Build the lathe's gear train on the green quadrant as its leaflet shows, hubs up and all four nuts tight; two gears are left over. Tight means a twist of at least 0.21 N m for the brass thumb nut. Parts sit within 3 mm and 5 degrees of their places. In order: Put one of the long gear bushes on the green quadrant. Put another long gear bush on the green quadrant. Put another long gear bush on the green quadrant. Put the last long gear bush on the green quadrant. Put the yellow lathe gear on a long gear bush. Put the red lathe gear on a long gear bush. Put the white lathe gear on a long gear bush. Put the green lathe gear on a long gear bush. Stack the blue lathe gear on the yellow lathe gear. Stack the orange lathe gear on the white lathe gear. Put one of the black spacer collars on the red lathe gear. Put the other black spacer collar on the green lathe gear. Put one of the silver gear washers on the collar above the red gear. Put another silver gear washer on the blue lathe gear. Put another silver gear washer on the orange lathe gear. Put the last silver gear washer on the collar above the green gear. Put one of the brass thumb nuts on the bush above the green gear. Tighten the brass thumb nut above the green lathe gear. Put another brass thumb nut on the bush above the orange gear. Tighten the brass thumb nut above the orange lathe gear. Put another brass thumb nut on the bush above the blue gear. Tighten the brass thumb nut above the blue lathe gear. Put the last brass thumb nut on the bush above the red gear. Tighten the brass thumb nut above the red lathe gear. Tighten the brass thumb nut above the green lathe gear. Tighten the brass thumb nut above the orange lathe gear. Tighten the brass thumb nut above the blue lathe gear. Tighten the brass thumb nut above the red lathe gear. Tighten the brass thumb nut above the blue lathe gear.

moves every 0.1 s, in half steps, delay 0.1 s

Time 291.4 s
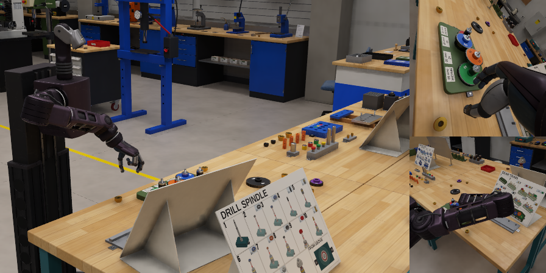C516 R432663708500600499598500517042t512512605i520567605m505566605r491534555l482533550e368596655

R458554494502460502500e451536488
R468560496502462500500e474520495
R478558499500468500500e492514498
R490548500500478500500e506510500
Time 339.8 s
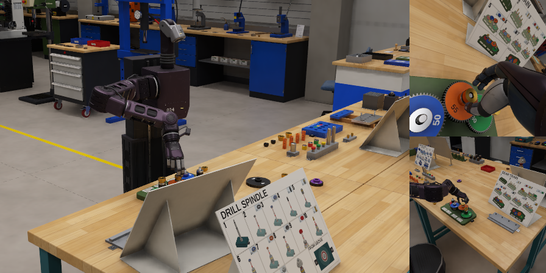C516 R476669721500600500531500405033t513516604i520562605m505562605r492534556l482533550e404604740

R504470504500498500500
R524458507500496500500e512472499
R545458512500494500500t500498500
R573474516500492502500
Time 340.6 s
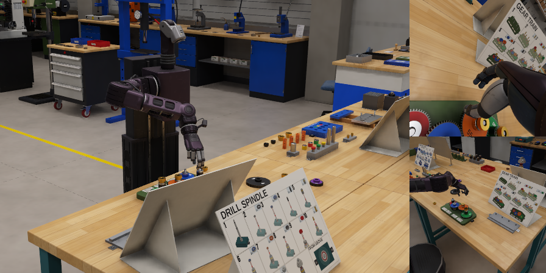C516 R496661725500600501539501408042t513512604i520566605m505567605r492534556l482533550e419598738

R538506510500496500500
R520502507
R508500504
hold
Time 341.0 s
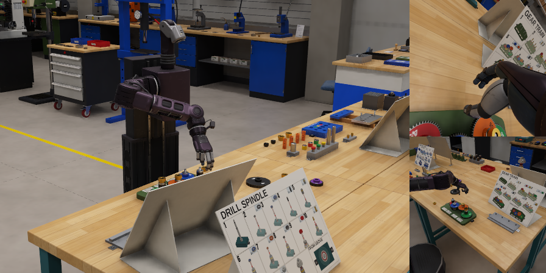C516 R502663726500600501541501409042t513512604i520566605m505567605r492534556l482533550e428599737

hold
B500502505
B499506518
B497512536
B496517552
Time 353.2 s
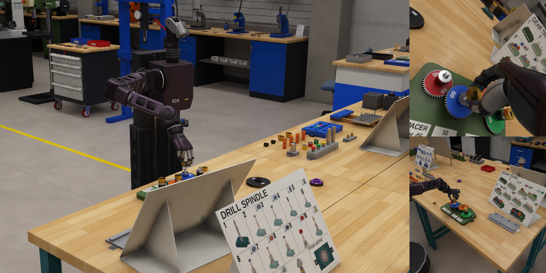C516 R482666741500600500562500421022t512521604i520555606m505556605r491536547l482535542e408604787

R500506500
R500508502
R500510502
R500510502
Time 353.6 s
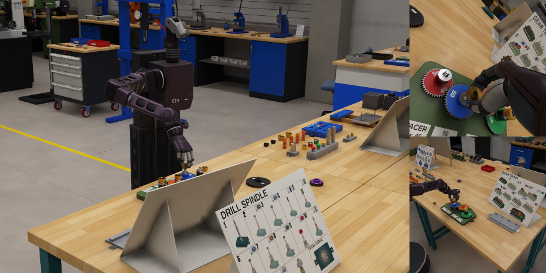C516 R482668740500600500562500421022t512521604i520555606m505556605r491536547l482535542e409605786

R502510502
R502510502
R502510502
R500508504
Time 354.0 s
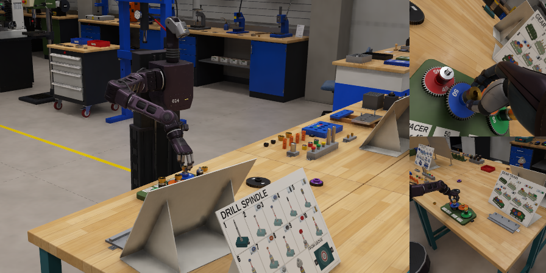C516 R482670740500600500562500421022t512521604i520555606m505556605r491536547l482535542e409606786

hold
hold
R500498502t501512498i499492499m501497499
hold
Ri499492498
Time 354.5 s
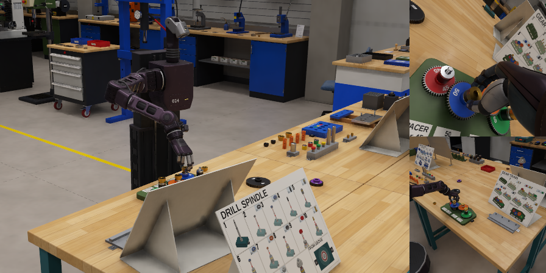C516 R482671740500600500562500421022t512521605i520555606m505556605r491536547l482535542e409607786

Rt501511497
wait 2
R502500504500514500500t501509498i499493498
R502500504500528500500t501507499i499495499m500498499
R502500502500522500500t500502500i500498500m500499500
Rt501499500i500501500m500501500
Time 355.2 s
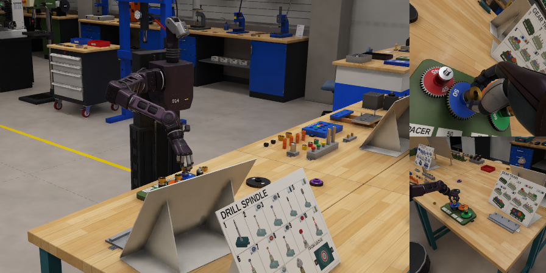C516 R482671740500600500554500416022t512521605i521555606m506556605r491536547l482535542e410607786

R500500502500502500500t501497500i500504500m500503500
Rt501495500i500506500m500505500
Rt501495499i499508499m500506500r500500503l500500502
Rt501498499i499505499m500503500r500499503l500499503
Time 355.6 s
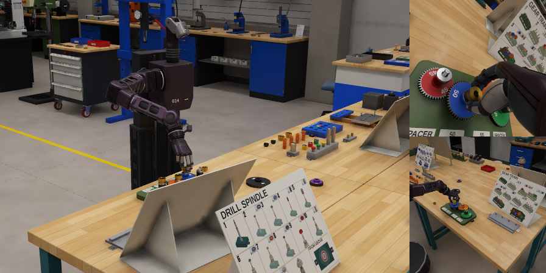C516 R482671740500600500550500414029t512518605i521559606m506559605r491536547l482535542e410607786

Rt501500500i499502500r500498506l500498505
R500498498r500499503l500499503
R495500478i500499500
R492502460500500498500r500500502l500500501
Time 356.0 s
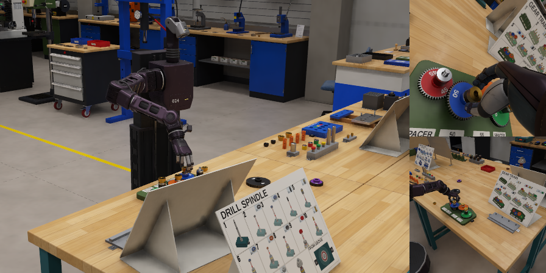C516 R482671740500600500550500414035t513516604i520563606m506562605r492534552l482533547e411607786

R505502478
R526500509l500500501
R541498524t501505499r500500502l501500501
R547498528t506506500l501500501
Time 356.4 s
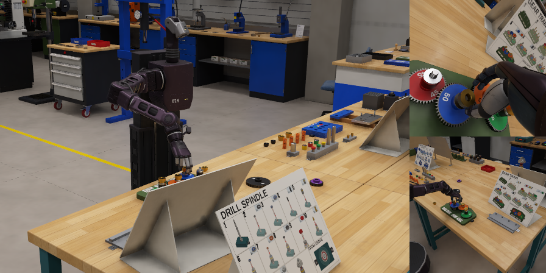C516 R482671736500600500550500413038t508512604i520562605m506562605r492534554l481533548e413608785

R524498547500500500500t510510500l501500501
R491498562t509514500l500500501
R462500536t503505500l500500501
R454498496t499499500
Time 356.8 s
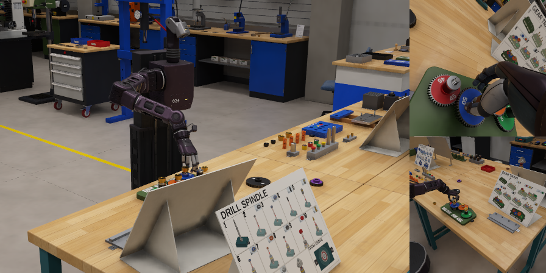C516 R486671744500600500550500414032t514518604i520562605m506562605r492534555l482533549e412608785

R451500476t498497500m499498500
R451502474m498493499
R482500461m498492499
R518500451i498492499m499497499e547494488
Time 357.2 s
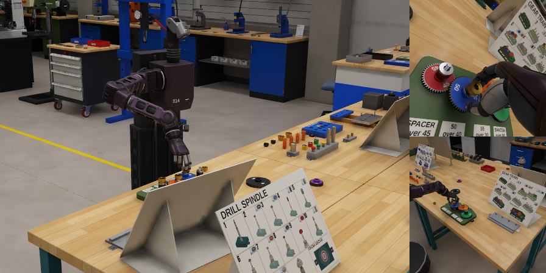C516 R477672740500600500550500414036t513517604i521567606m505563605r492534555l482533550e406608787

R543498474i499497500m500499500
R546498508m501501500
R543496524i500501500
R543496528t508503501m500501500
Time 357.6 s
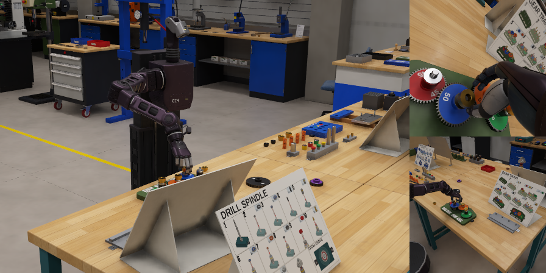C516 R482672736500600501550501414036t506513604i519562605m505562605r492534555l482533550e413607785

R524496547t511508501
R491498562t510511500
R462500534t502504500
R452498496t499500500
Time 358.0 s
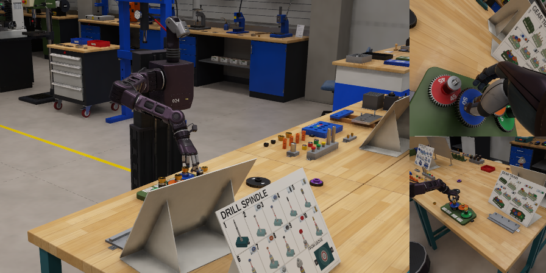C516 R487671745500600500550500414034t514516605i520563605m505563605r492534555l482533550e413607785

R449500476t497499500
R449502472t498499500m498492499
R480502459i499496500m499491499
R521500449i499492500m500497500
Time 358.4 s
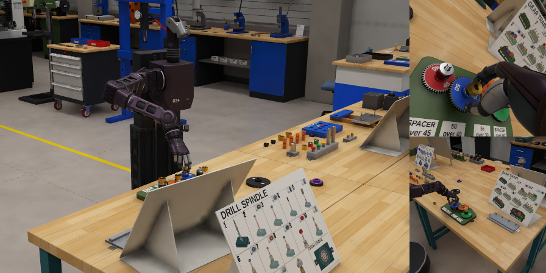C516 R477671740500600500550500414036t513516605i520567605m505563605r492534555l482533550e406607787

R545498474i500497500m500501500
R544498508m500501500
R541498524i500501500m500501500
R543498528t508503500
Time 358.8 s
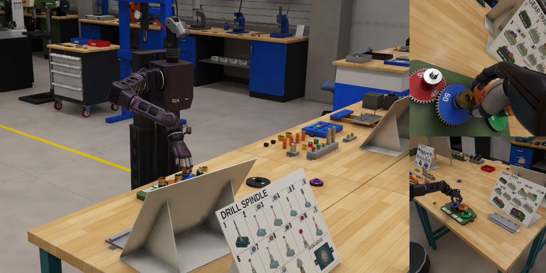C516 R482672736500600501550501413036t506513604i520562605m505562605r492534555l482533550e413607785

R524498549t512508500
R493498562t511512500e466490508
R462498534t502504500
R452498496t498500500
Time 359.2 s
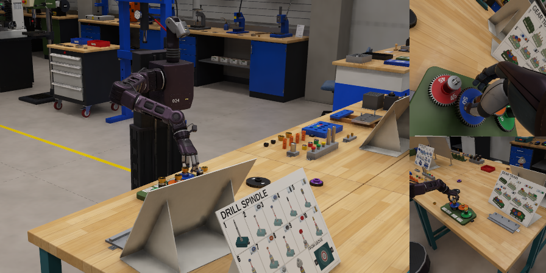C516 R487672745500600500551500414034t515516604i520563605m505562605r492534555l482533550e413607785

R449500476
R451502472m498492498
R482500459t499499500i499496500m499491498
R519498449i498492499m500497499
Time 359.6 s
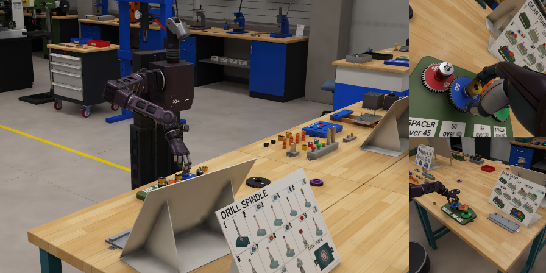C516 R477672740500600500551500414036t513517604i521567606m505563605r492534555l482533550e407607787

R543498474m500500501
R544500508i500499500
R543498526i500501500m500501500
R543498530t508503501
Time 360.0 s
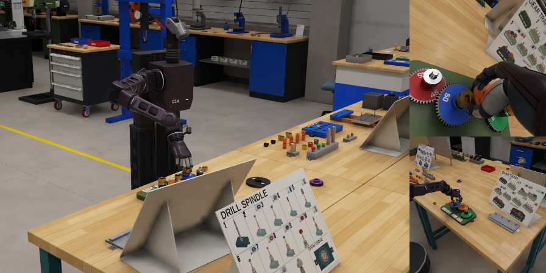C516 R482672736500600501550501413036t505513604i520561605m505562606r492534555l482533550e413607785

R524498549t512508501i500501500
R491498560t511511500
R462498534t503504499
R452498496t499500500
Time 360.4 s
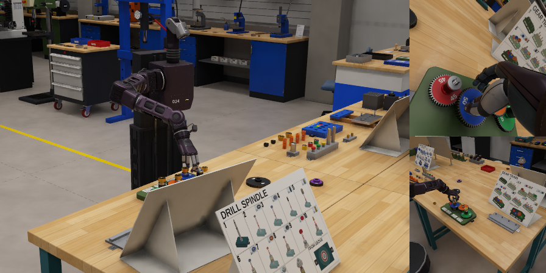C516 R487671744500600500551500414033t514516605i520563605m505562605r492534555l482533550e413607785

R449500476t497498500e465492510
R449502472m498493499
R480500459m498491499
R519500449i498492500m499497500
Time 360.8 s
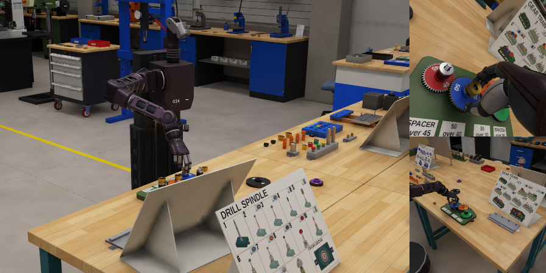C516 R478671741501600500551500414038t513516604i521569606m506564605r492534555l482533550e406606787

R543498472i499497500m500500501
R546498508i500499500m501501500
R543498526i500501500
R543498530t508504501
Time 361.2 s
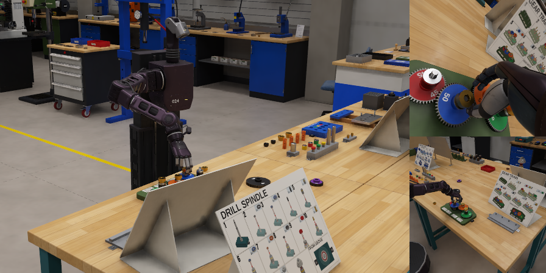C516 R483672736500600501550501413038t504511604i520562605m505562605r492534555l482533550e414606785

R524496547t511508501
R491498560t510512500
R462500534t502504500
R452498496t499500500
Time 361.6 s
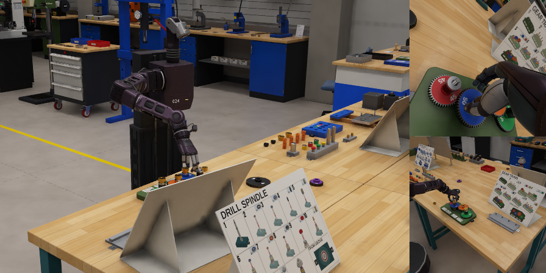C516 R487671744500600500550500414033t514516605i520563605m506562605r492534555l482533550e413606785

R449500476t497498500m499499500
R451502472m498493499
R480502459m498491499
R519500449i499492499m499497499
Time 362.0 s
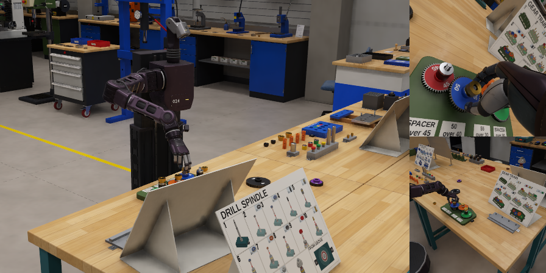C516 R478671741501600500551500414038t513516605i521569606m506565606r492534555l482533550e406607787

R543498472e553494487
R546498508i500499500m500501500
R543496524
R543496530t508503500i500501500
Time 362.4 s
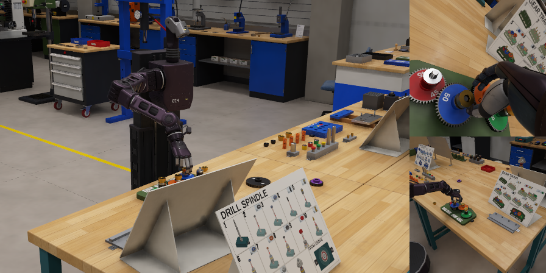C516 R482672736500600501550501414036t505513604i520561605m505562605r492534555l482533550e413606785

R524496549t512508500
R495498564t511512500
R480500549t503504500
Rt498500500
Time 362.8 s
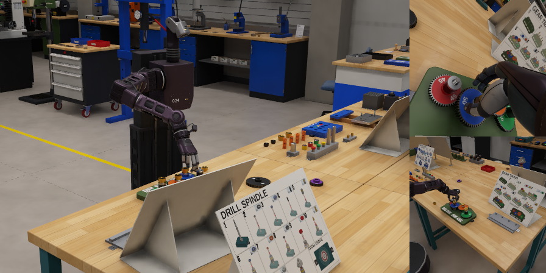C516 R486671746500600500550500414032t516517604i520562605m505562605r492534555l482533550e411606786

hold
hold
hold
hold
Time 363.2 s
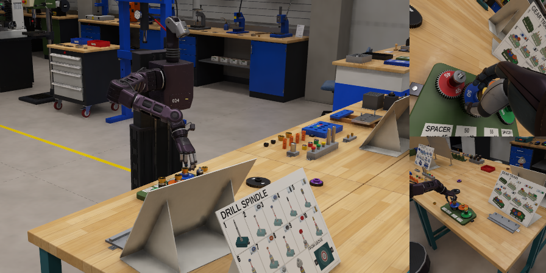C516 R485671747500600500550500414034t513517604i520562605m505564605r492534555l482533550e411606786

hold
R496500504
Rm500498499
hold
Rm500497499
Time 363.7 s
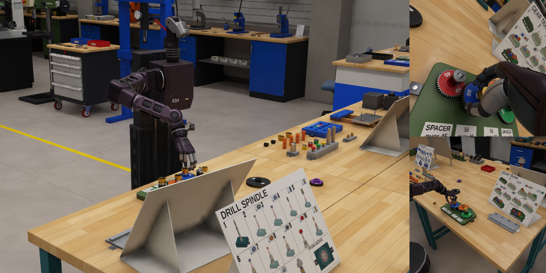C516 R485671747500600500551500414034t513517604i520562605m506564605r492534555l482533550e411606786

Rm499496499
Rm499496500
R488498493
R473498481m499496500
R455500472m499495499
R441502471
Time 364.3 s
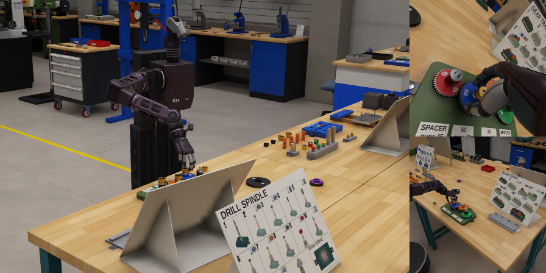C516 R483671745501600500551500414036t513517604i520562605m507569607r492534555l482533550e410606786

R460502466m497488497
R502500452i498492500m499492498
R540496460i499494500m500501500
R548498492i500499500m501504501
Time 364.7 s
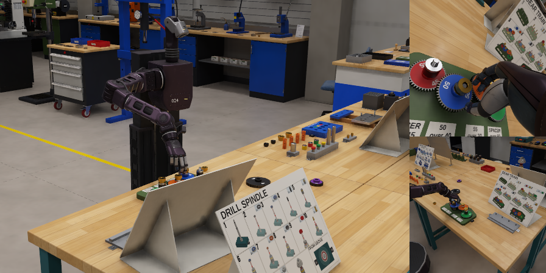C516 R478671736501600501550500414031t513516604i520563605m504558604r492534555l482533550e408606787

R543498518
R543498526e532494494
R534498540t510503501
R511496563t514507501
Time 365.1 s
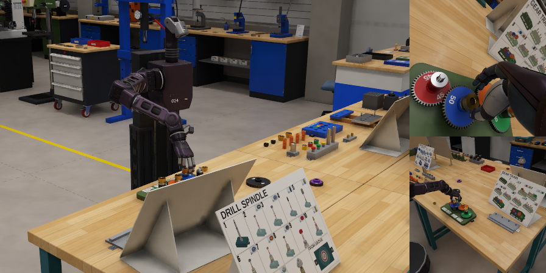C516 R485672738500600501550501414041t501509603i520562605m505562605r492534555l482533550e415606785

R479496553t512509500
R457498514t502502500
R451500484t498499500
R443502473
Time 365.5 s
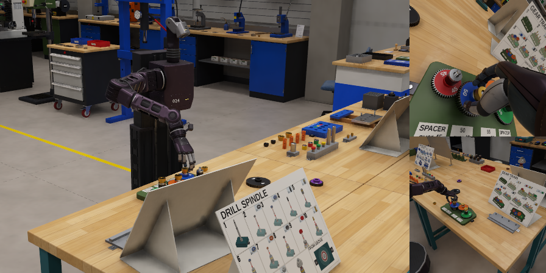C516 R483671745501600500551500414036t516517604i520562605m508569606r492534555l482533550e410605786

R462502466m498490499
R497502448m498491499
R534498460t499500500i498493500m499498500
R546498492i499499500m500501500
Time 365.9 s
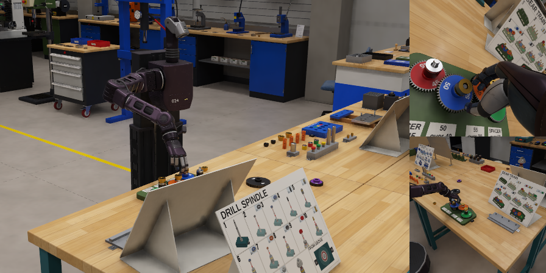C516 R478672736501600501550500414033t513516604i520563605m505561605r492534555l482533550e408606787

R543498520
R545496526i500501500
R535498528t510501501m500501500
R516496537t514504501
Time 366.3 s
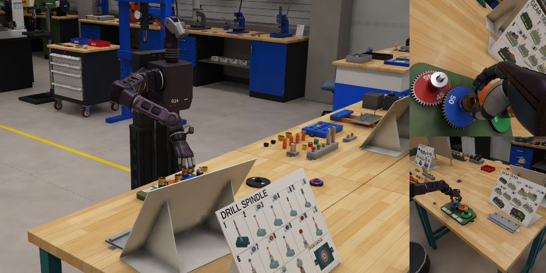C516 R485672737500600500550501413038t498512603i519562605m505562605r492534555l482533550e415606785

R493488530t518509501
R470482507t508506500
R468480492t500501500e474488507
Rt497499500e490486504
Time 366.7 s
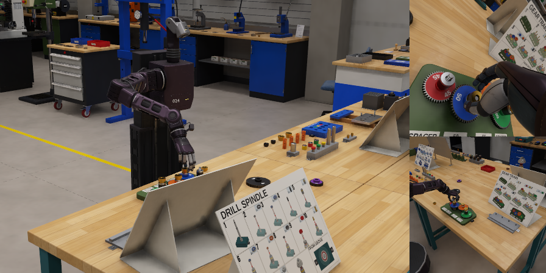C516 R483669741500600500550500414032t516518604i520562605m505563605r492534555l482533550e412605786

R498494500
R504498502
hold
hold
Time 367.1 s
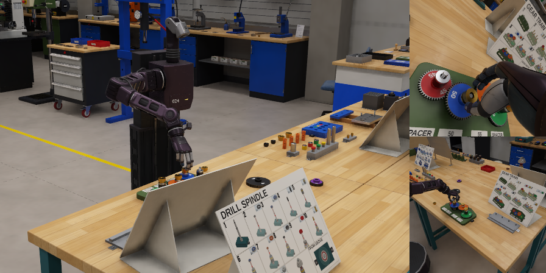C516 R482668740500600500550500414034t513516604i520562605m505563605r492534555l482533550e410604786

hold
R500482504500498500500t500496500i500504500m500504500
R504466508500494500500
R511456531500484500500
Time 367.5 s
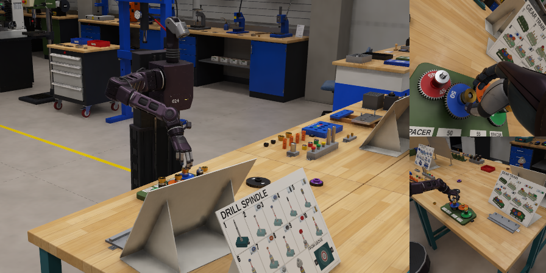C516 R482666740500600500551500414037t513515604i520564605m505565605r492534555l482533550e410603786

R519460557500476500500
R528478581500468500500
R533498596500466500500
R537512602500464500500
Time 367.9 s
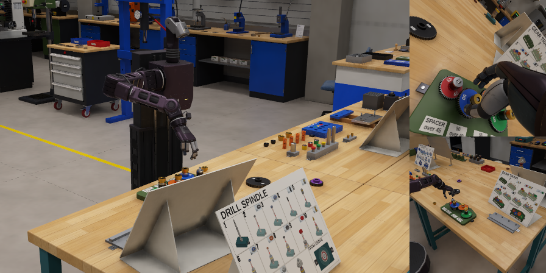C516 R486661753500600500566500425041t513513604i520566605m505567605r492534555l482533550e407600787

R537518602500464500500
R537522602500462500500
R535524602500462500500
R533530600502464500500e526508493
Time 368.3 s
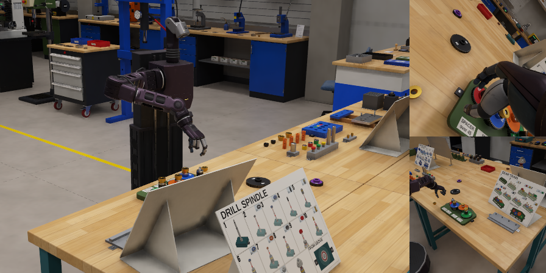C516 R494665775500600499585499447041t513513604i520566605m505567605r492534555l482533550e409603786

R531540594502464500500
R526552573500468500500
R520558551500472500500
R511554529502480500500
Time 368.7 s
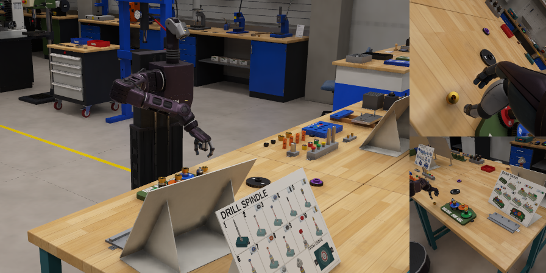C516 R499674790500600499594500465041t513513604i520566605m505567605r492534555l482533550e415605785

R503542512500488500500
R500524506500494500500
hold
hold
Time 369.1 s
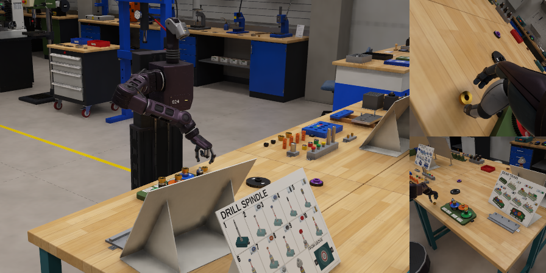C516 R500681792500600500596500473041t513513604i520566605m505567605r492534555l482533550e417610784

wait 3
R502498500
R504498500
hold
hold
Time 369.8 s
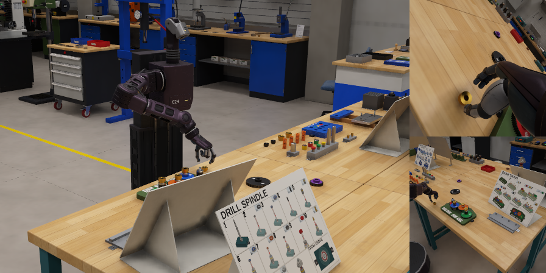C516 R501681792500600500596500473041t513513604i520566605m505567605r492534555l482533550e418610784

hold
R500516502t500503500i500499500m500499500
R500530502t500508499i500496499m500496499r500500499l500500499
R500536502t500502500i500499500m500499500r500499500l501500500
R500530502t500506500i500497500m500497500r500500499l500500499
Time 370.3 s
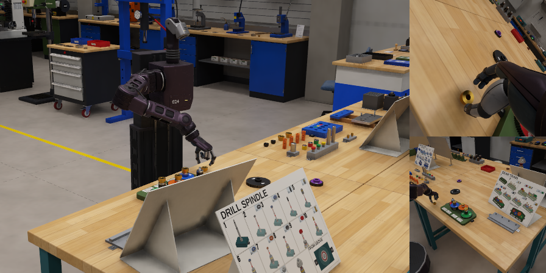C516 R500685792500600500596500473035t513517604i520564605m505565605r492534555l482533549e418613784

R500522504t500500501i500500501m500499500r500500501l500500501
R502514504t500505500i500497500m500497500r500500499l500500499
R502506502t500497500i501500500m500499500r500500501l500500501
hold
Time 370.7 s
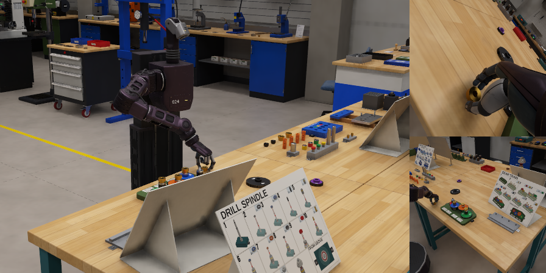C516 R500689792500600500596500473032t513519604i520563606m505563605r492534555l482533550e419616784

Rt500496500i500501500m500501500
Rt500504500i500495500m500496500
Rt500504500
Rt500504500i500495500m500495500
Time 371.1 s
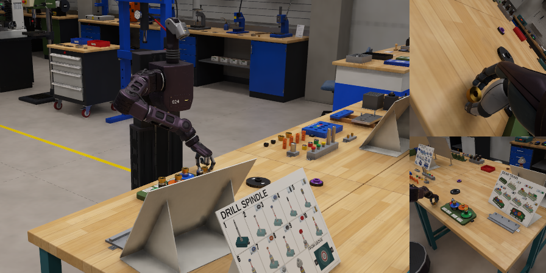C516 R500689792500600500596500473030t513518604i520561605m505561605r492534556l482533550e419616784

Rt500504500i500495500m500495500
Ri500495500m500496500
Rt500499500i500499500m501500500
Rt500504499i499498499m500499499r500500499
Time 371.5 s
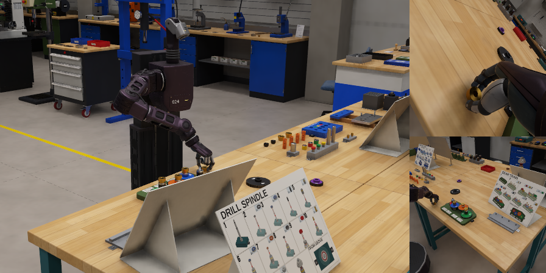C516 R500689792500600500596500473024t513520605i520556606m505557605r492534556l482533550e419616784

Rt500510498i499496499m500497499r500500497l500500498
Rt501513497i499495498m499495498l501500498
hold
Ri499493498m500493498r500500498l501501498
